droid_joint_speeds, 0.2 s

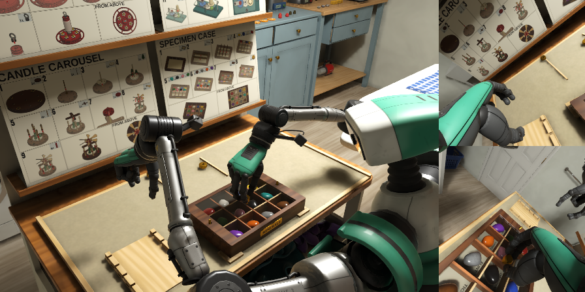R joints 117 23 -78 99 107 -64 -15, 473 113 76, 1 5 -100, -3 100 5, 17, tips 14 31 124, 25 64 125, 5 61 126, -11 43 56, -22 42 51. L joints 139 73 -86 99 87 -85 24, 580 358 175, 0 2 -100, -100 3 0, 55, tips 15 -14 124, 23 -85 125, 7 -83 125, -10 -40 66, -21 -39 60. Torso joints 82. Base. Camera -51 763 709, 60 -62 -50, -72 -70 1

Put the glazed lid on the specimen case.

[0.21, 0.13, 0.09, 0.05, 0.01, -0.10, 0.38, 0.60, 0.005, -0.032, 0.000, -0.005, 0.033, 0.000, 0.005, 0.043, -0.004, -0.001, -0.006, 0.028, 0.000, -0.007, 0.022, 0.04, -0.48, -0.29, -0.01, -0.04, 0.25, 0.42, 0.53, 0.000, 0.007, 0.000, 0.000, 0.025, 0.000, 0.000, 0.008, 0.000, 0.000, 0.000, 0.000, 0.000, 0.000, 0.000, 0.003, 0.000, 0.000, 0.00]
